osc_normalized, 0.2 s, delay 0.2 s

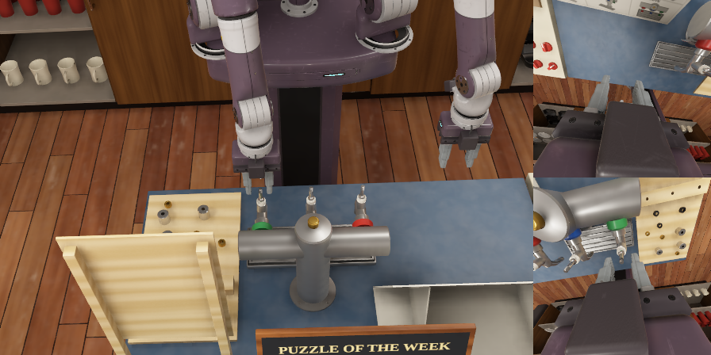R 386 -101 290, 0 -1 -100, 1 -100 1, 33. L 353 316 317, -1 0 -100, -1 -100 0, 44. Base. Camera 1235 -33 1326, -64 -4 -76, 0 100 -5

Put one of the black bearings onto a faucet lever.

[0.033, -0.199, -0.170, 0.000, 0.000, 0.000, 0.30, -0.001, -0.002, 0.001, 0.000, 0.000, 0.000, 0.07, 0.000, 0.000, 0.000]
